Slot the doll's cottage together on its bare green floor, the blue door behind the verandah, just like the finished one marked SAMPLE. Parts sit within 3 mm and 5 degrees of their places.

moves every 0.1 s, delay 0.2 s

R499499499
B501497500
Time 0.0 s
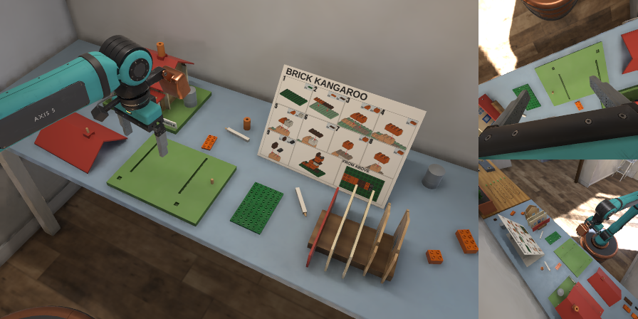C547 R443673421500600500419500559110

B503490500
B507480500
B511469500
B515459500
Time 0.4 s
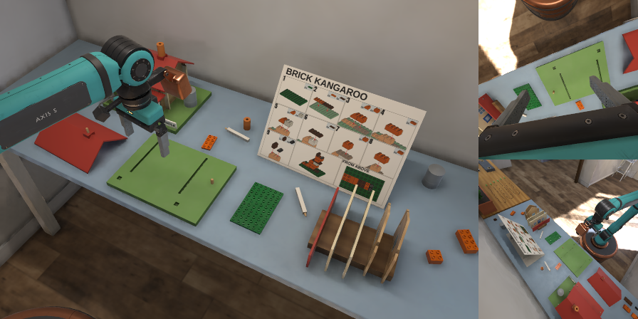C547 R445673420500600500419500559110

B517450499
B519444499
B521438499
B523434500
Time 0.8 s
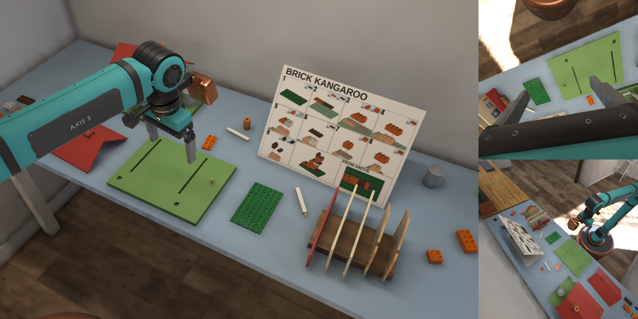C547 R463673414500600500419500559110

B524432500
B524432500
B523433499
B522436499
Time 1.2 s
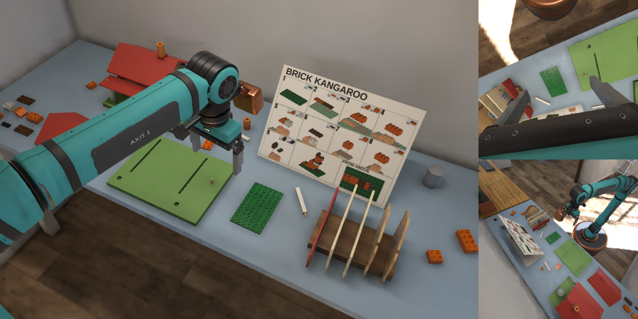C547 R490673406500600500420500559110

B520441499
B518447500
B516455500
B513464500
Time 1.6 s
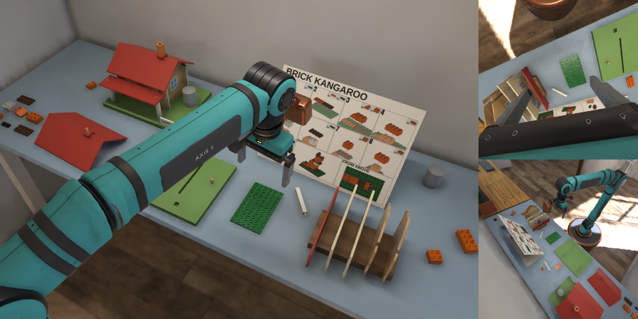C547 R516673397500600500420500560110

B509474499
B505484500
hold
hold
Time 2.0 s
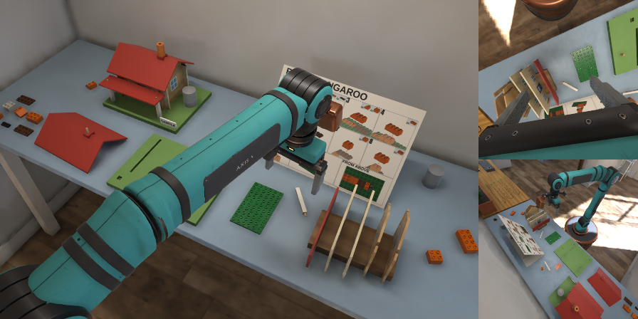C547 R530673393500600500420500560110

hold
hold
R501493499
R505488499500500500462
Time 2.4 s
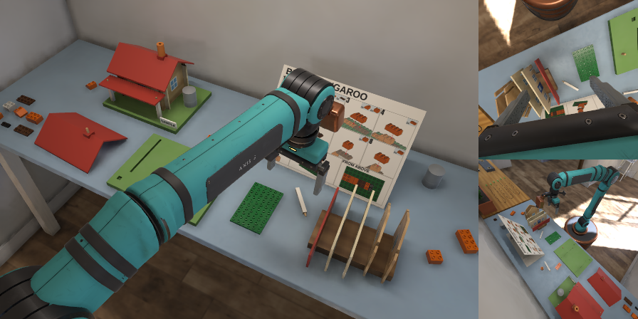C547 R530673393500600500420500560110

R519484497501499500500
R536486495501497500500
R556493493503493500500
R569500493505489500500
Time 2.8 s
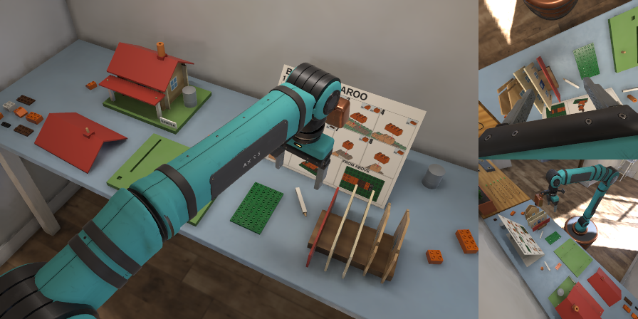C547 R534669393500600501419500559078

R576507492506486499500
R578511492507484499500
R578514494508483498500
R578515499508483498500
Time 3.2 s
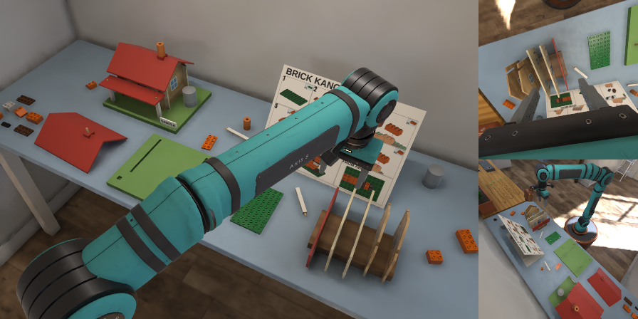C547 R559670391499600506412496547072

R577516506508483497500
R575517514508483497500
R573517524508483497500
R570517533508484496500
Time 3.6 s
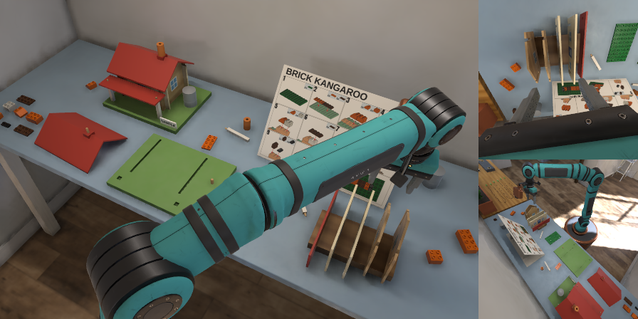C547 R587675391499599516404494527072

R565516543508484496500
R559516550507485495500
R553515557506487496500
R549516561505490497500
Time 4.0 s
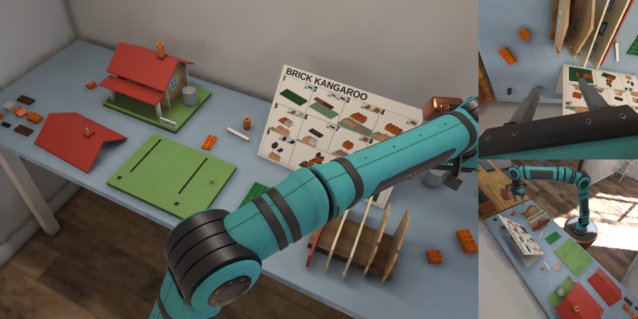C547 R612682404498597526400496506072

R546518563504494498500
R544522563
R540528560
R536534555
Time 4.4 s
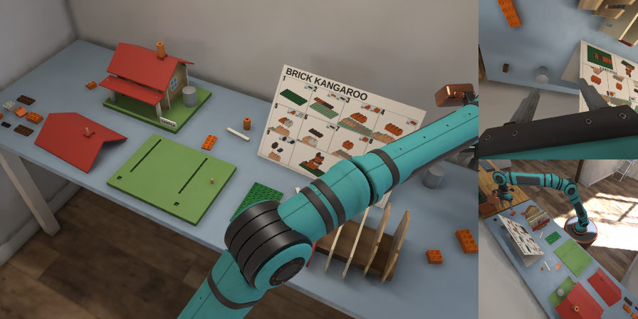C547 R631688425498595530400499494072

R528540544
R520542533
R511539519
R505533509
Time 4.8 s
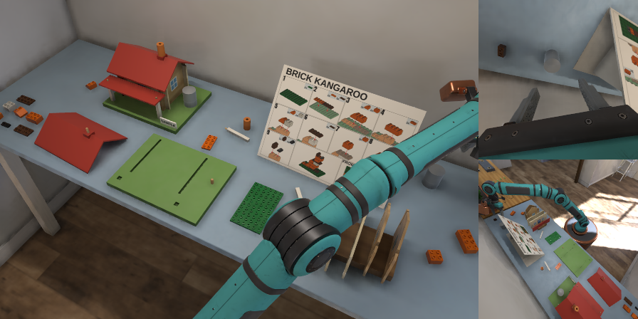C547 R644702444498595531400499494072

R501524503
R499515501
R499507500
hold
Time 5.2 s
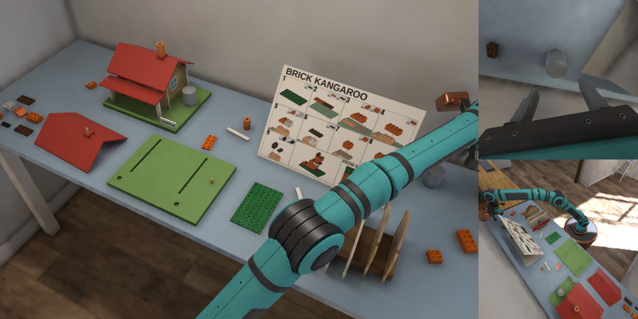C547 R646713447498595531400500494072

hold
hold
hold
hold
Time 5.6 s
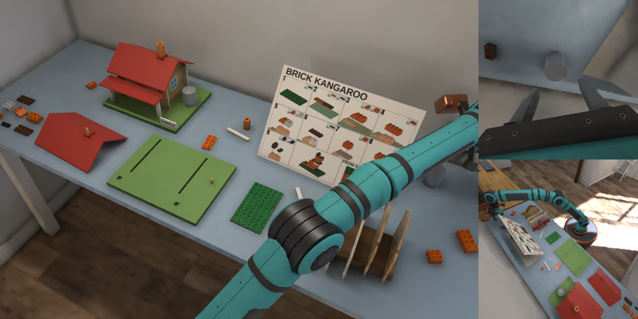C547 R646715448498595531400500494072

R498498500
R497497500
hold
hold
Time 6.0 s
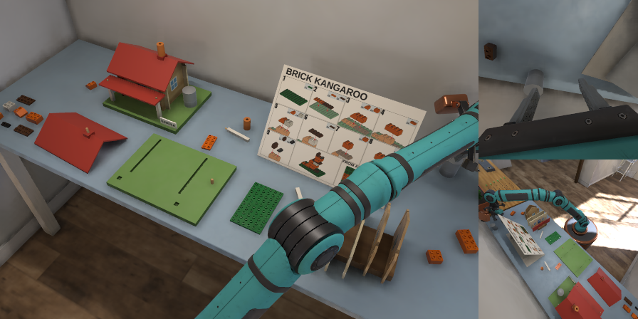C547 R646715448498595531400500494072

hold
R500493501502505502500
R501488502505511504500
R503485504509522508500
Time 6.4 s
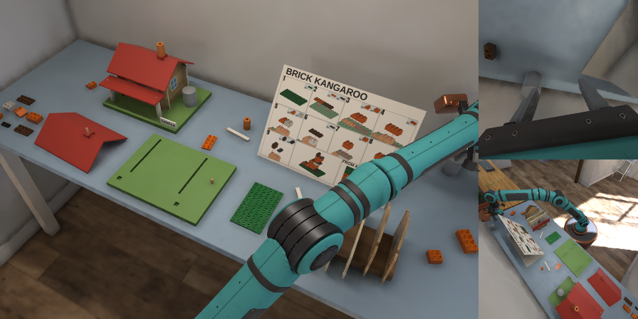C547 R646715448498595531400500494072

R504487506512531512500
R505489507514537516500
R505491507515539518500
R505492507515539520500
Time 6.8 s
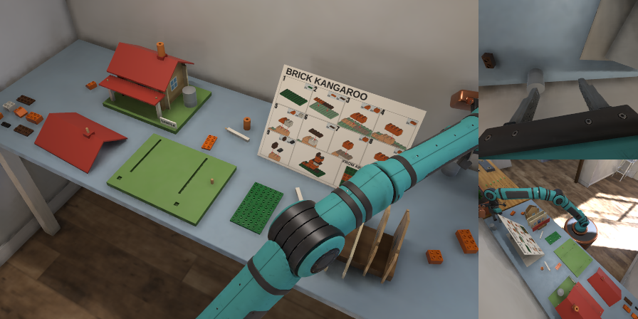C547 R647711449498591542403487522072

R505493507514539522500
R506494507512538523500
R506494507511538525500
R506494506511537526500
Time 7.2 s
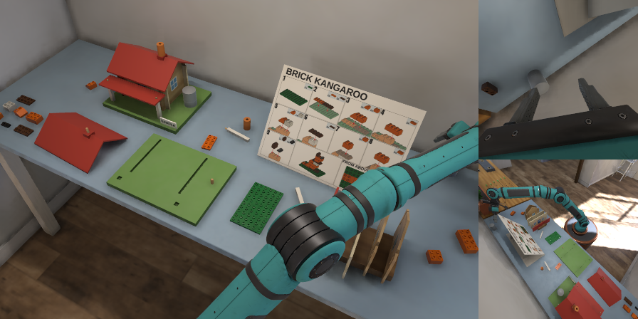C547 R650708452500581558431458559072

R506495506510537527500
R507495506509536527500
R506496506508536528500
R507496505507536528500
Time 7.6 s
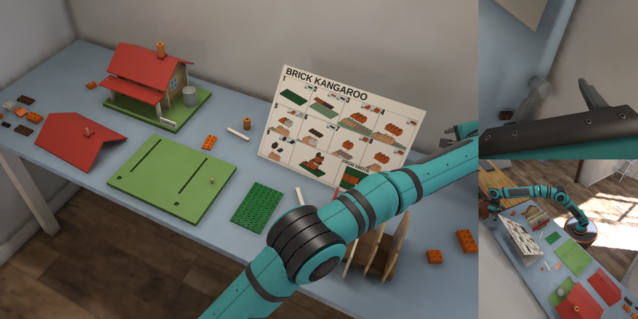C547 R652707454503574567482434573072

R507497505506536528500
R507497505506536528500
R507498505505536529500
R507498504505537529500
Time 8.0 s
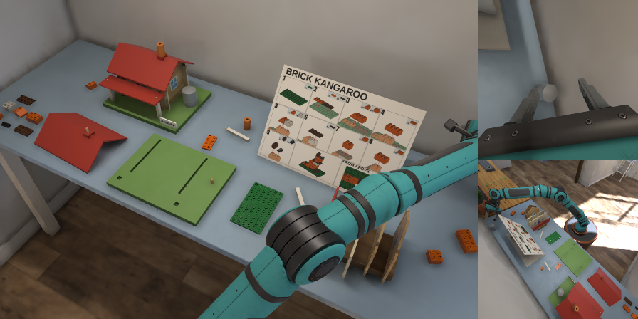C547 R656706456509570570539432563072

R508498504504537528500
R508499504503538527500
R508500504502538526500
R508501503502540525500
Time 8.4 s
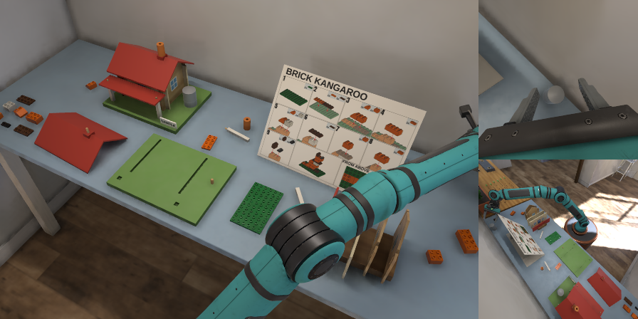C547 R659706458516571569582452530072

R508502503502540523500
R508502502502541521500
R508505502502540519500
R508510502502536516500
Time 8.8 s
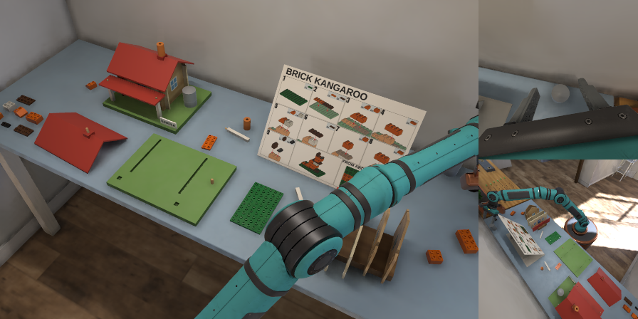C547 R662707459525576560597481483072

R506514501501529512500
R503515501501518507500
R500512500
R499506500500502500500
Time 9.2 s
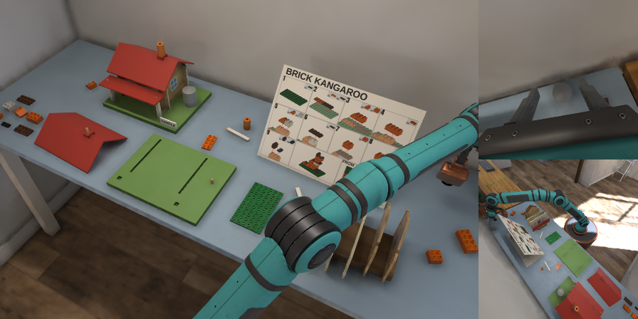C547 R665712460534581549583499444072

hold
hold
hold
hold
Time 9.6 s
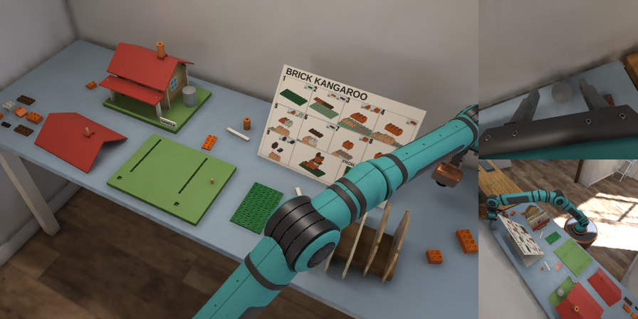C547 R665715460535581548581500441072

R499504500
R499511500
R500524500
R500532499
R500535499
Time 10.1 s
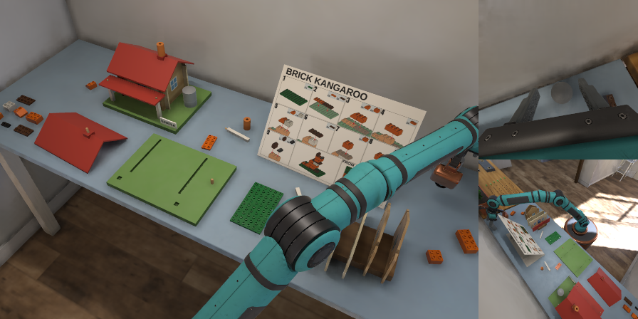C547 R665717460535581548581500441072

R499532499
R498523500
R498515500
R498506500
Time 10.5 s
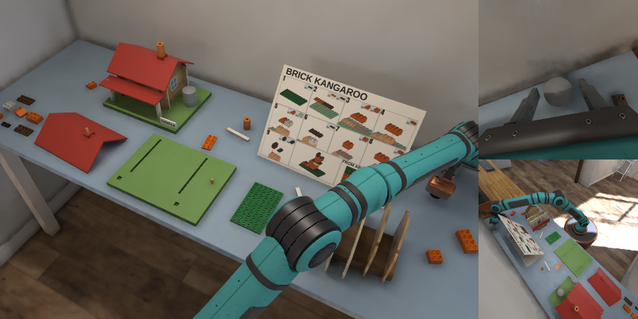C547 R666730460535581548581500441072

hold
hold
R499498500500500500460
R499498500500500500460
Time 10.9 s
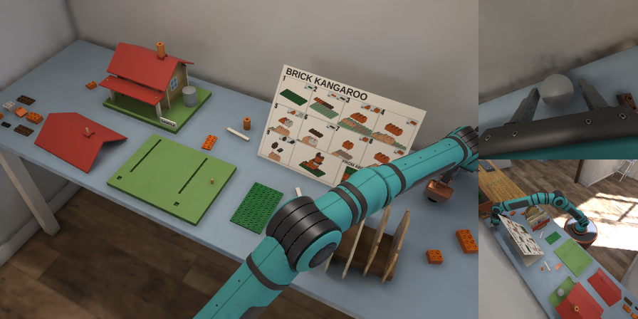C547 R665733460535581548581500441072

R499498500500500500460
R499498499500500500460
R499498499500500500490
R499498499500500500490
R498498500500500500490
hold
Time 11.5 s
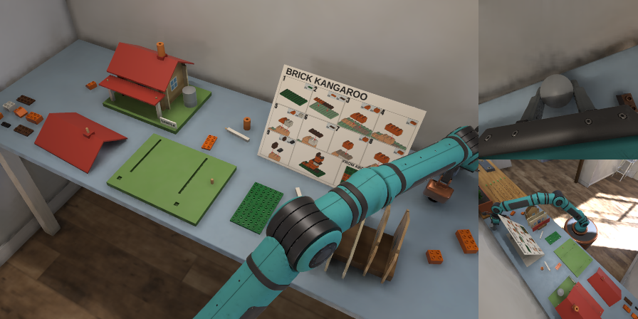C547 R666733460535581548581500441046

hold
R499498500
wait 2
R499492500
R499484500
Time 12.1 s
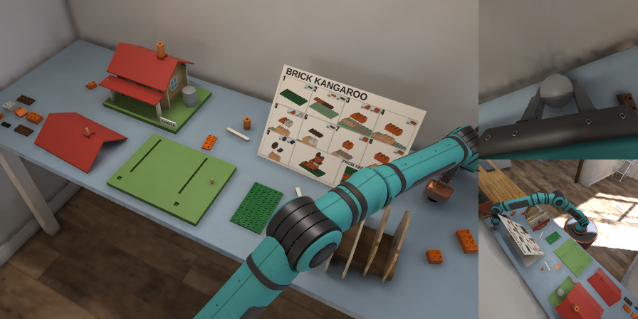C547 R665733460534581548581500441046

R498469499
R496456498499499500500
R491441494498497500500
R484433488496495499500
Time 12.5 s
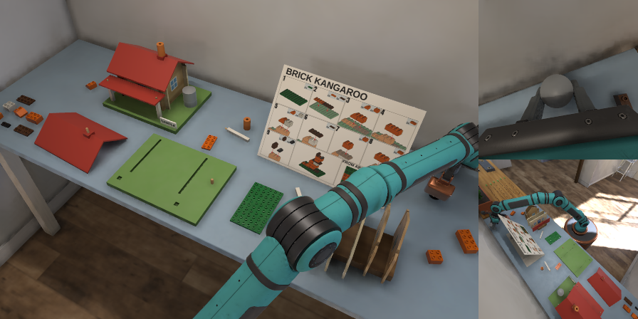C547 R665729460534581547581500441046

R473432480495491499500
R462437472493488499500
R452450464490484499500
R445460459488481499500
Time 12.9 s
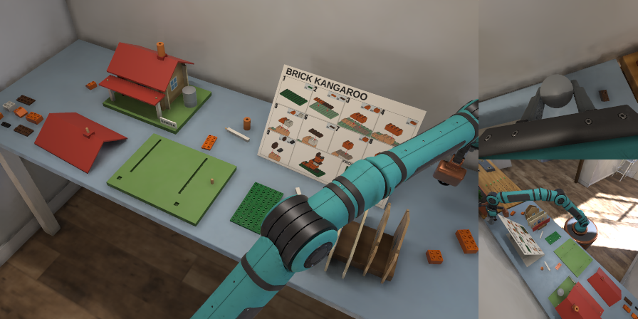C547 R661707457532583546584497446046

R439471455487477500500
R436480453487475501500
R434488452487473501500
R433493451487473502500
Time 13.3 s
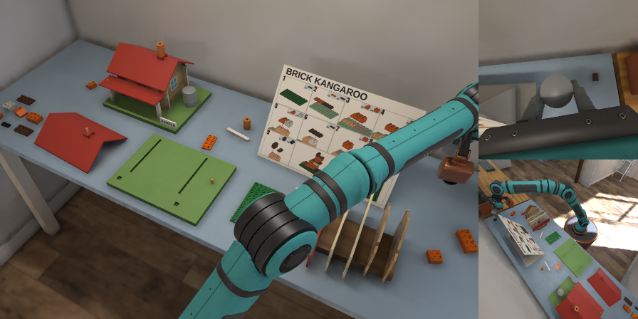C547 R643691443524588541594490467046

R432497452488472502500
R431499453489472503500
R429500457490471503500
R426500462491471504500
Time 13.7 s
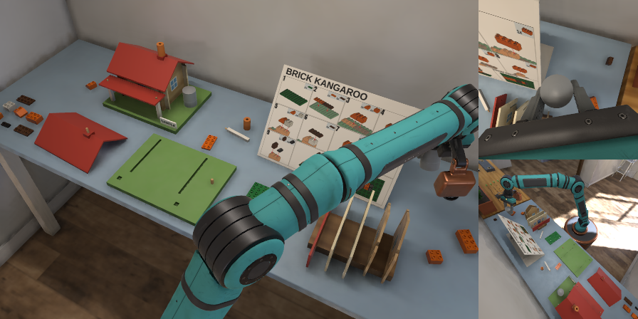C547 R620688425510594533599489501046

R423500469492471505500
R421500475493471506500
R419499482495471506500
R418499489496471507500
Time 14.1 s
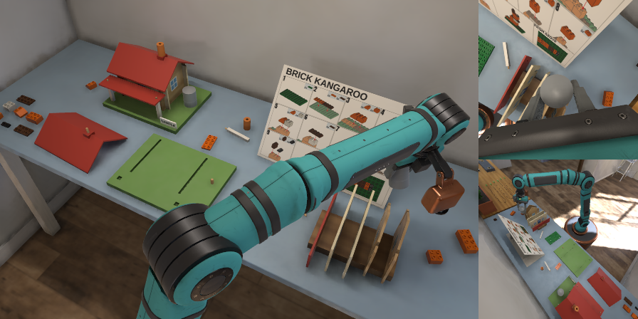C547 R594689411497597524593494537046

R418499498497471507500
R418499506497471508500
R419499514499471509500
R420499519500471510500
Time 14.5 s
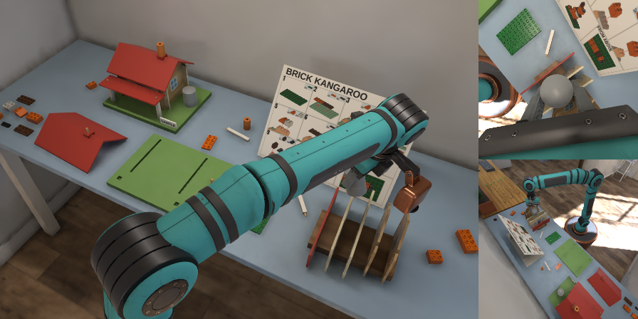C547 R565689406483597515574503567046

R423499525501472510500
R424499530502472511500
R426499534503472512500
R427502536504473512500
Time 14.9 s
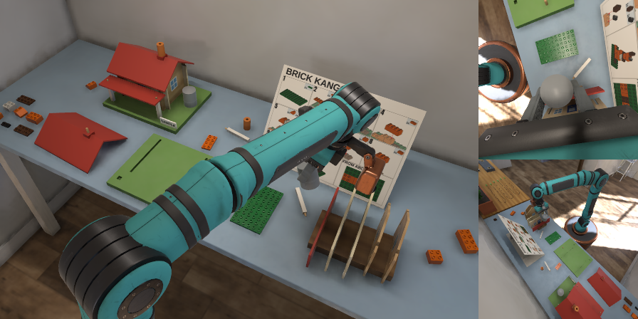C547 R537689412469595505545510589046

R428506537505474513500
R429510537506475513500
R431517536506478512500
R434525535506481511500
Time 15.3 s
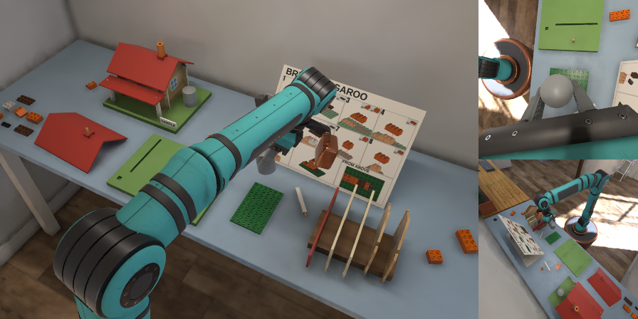C547 R511689424456590496512511599046

R441535531505486509500
R450544526504489507500
R464549518503493505500
R477550512502496503500
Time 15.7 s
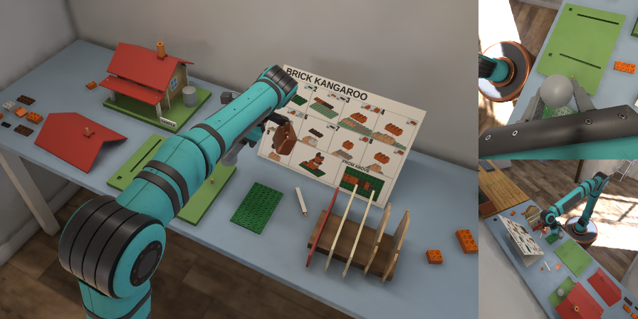C547 R488697436446584489485504599046

R489543506
R496536502
R499525500
R500515499
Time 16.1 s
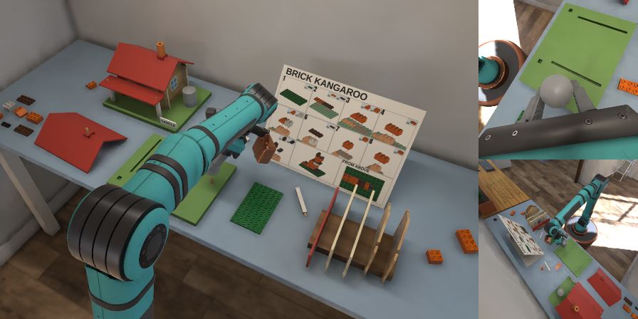C547 R477715442443581487478501598046

R500507499
hold
hold
hold
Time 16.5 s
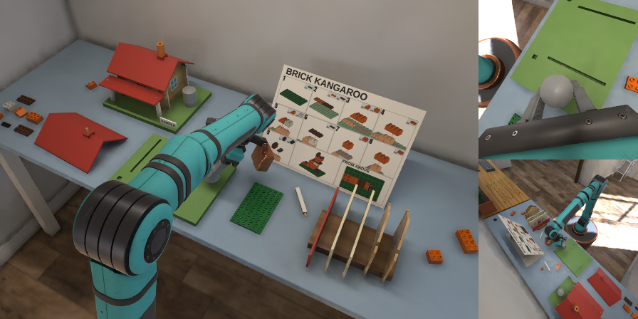C547 R477722442443581487478500598046

hold
hold
hold
R501499498
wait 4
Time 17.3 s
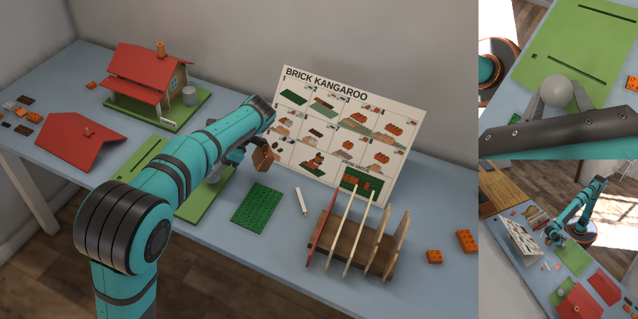C547 R477722442443581487479500598046

R500500499
R500501499
R500503499
R500503499
R500504499
R500505499
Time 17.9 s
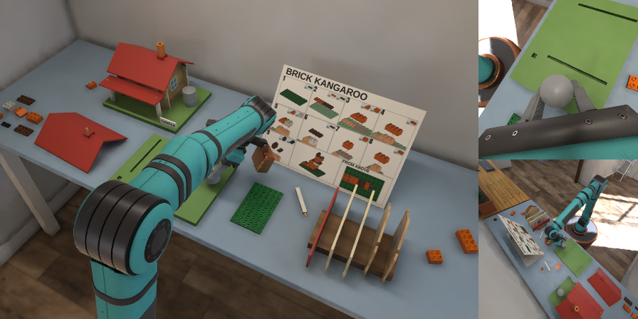C547 R478723442443581487479500598046

R500505499
R500506499
R500506499
R500506499
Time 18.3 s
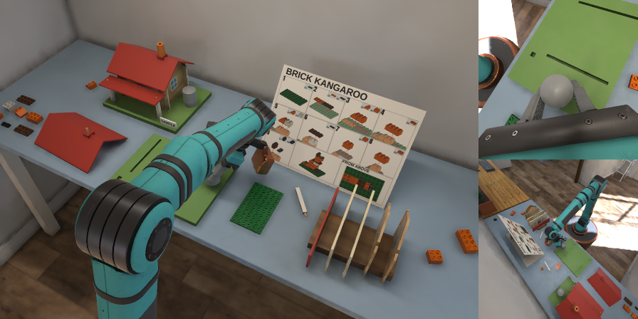C547 R477725442443581487479500598046

R500505499
R500506499
R500505499
hold
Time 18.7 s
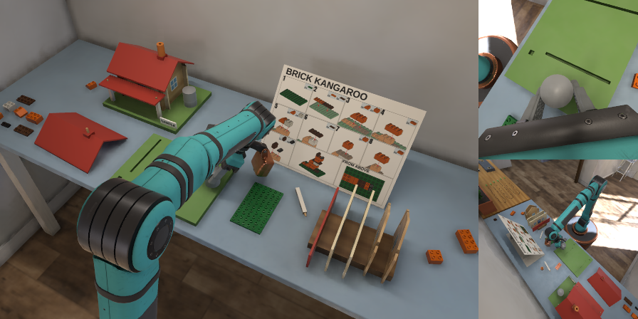C547 R477728442443581487479500598046

R500499499
hold
hold
hold
hold
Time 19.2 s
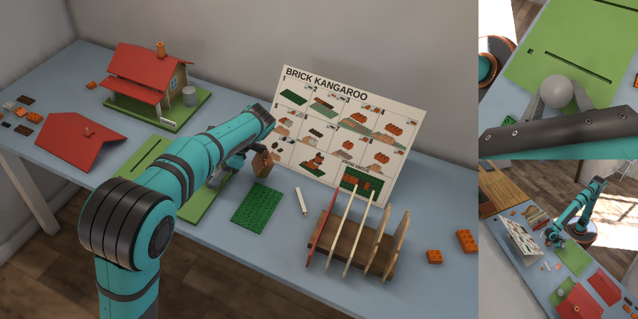C547 R477729442443581487479500598046

hold
R500499499500500500509
R500499499500500500510
R500499499500500500506
hold
R500498499
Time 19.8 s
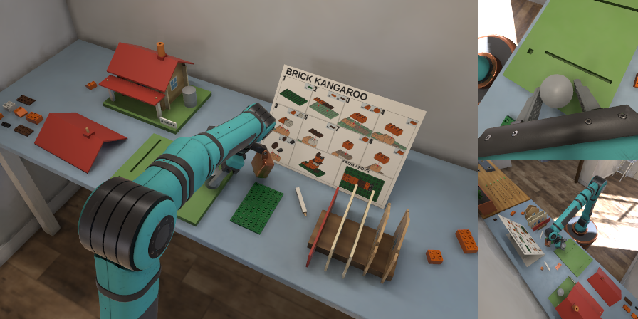C547 R477729442443581487479500598054

hold
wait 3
R504494500500500500511
R508488501
R516477502
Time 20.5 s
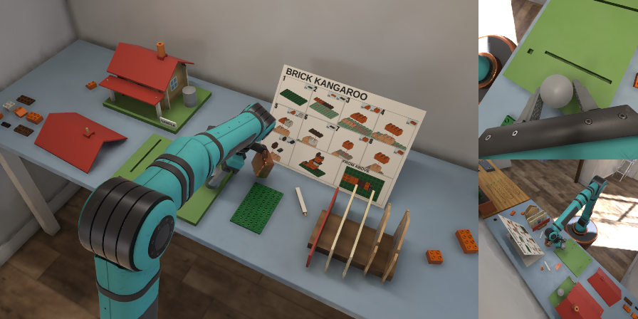C547 R477729442443581487479500598055

R521469504
R523466508499500499500
R522470514498502496470
R519478526493505487500
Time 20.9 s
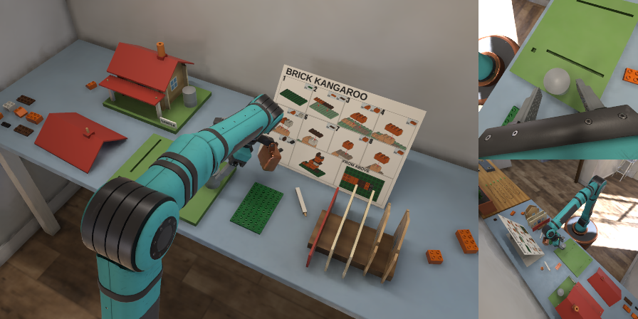C547 R483721443443581487479501598064

R516486537488509478500
R512494545485513469500
R510500547484516464500
R509502547486517460500
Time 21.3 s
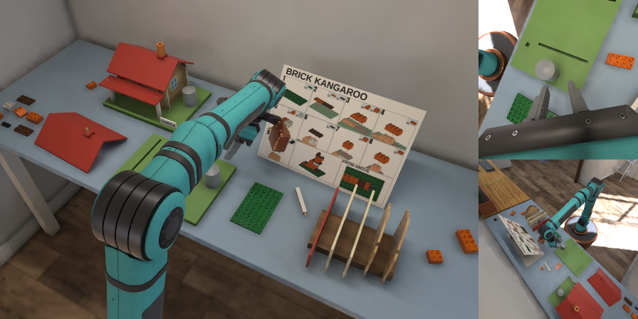C547 R490714453457589482487513598034

R508503547487518459500
R507503547490518458500
R507504547492517458500
R506505547495516457500
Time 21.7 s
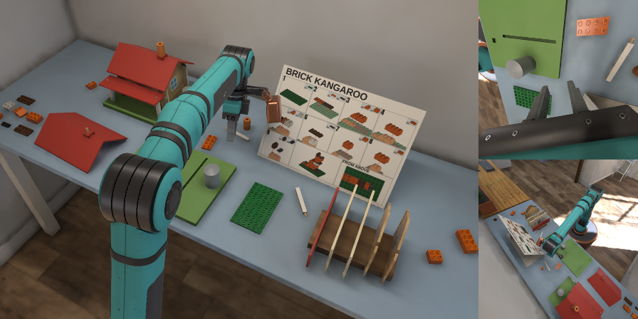C547 R494714470498596471519529594034

R506507546497516458500
R505511544499514461500
R504515541500511466500
R503521531500506476500
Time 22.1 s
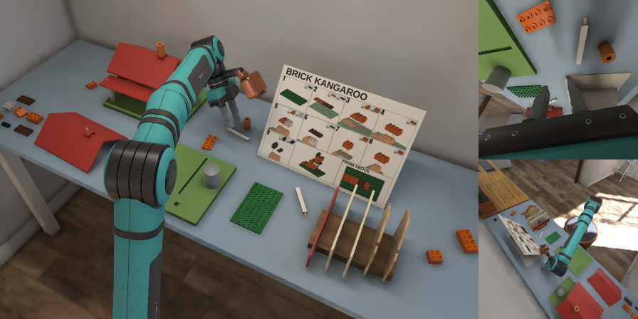C547 R496716487538584461551516585034

R501524519500503487500
R501520507500501495500
R500514501
hold
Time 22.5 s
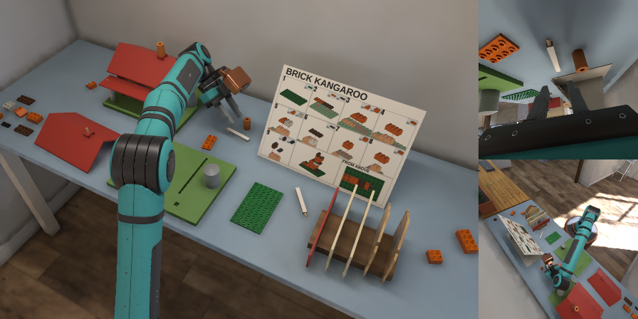C547 R497724498556571457560501580034

hold
R500500499
hold
hold
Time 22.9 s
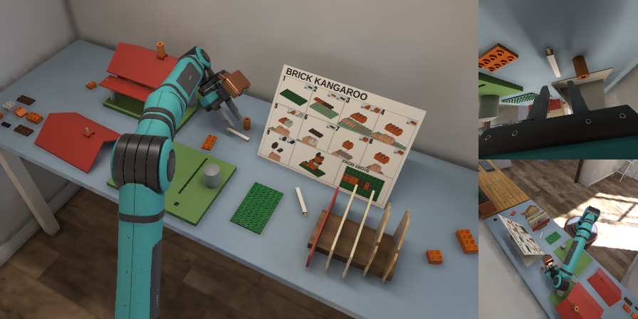C547 R496727498556571457560500580034

R500505499
R500512499
R500523499
R500527499
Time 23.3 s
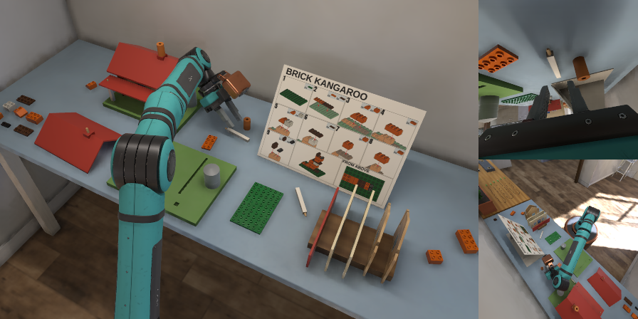C547 R496728498556571457560500580034

R500524499
R500516499
R500507499
hold
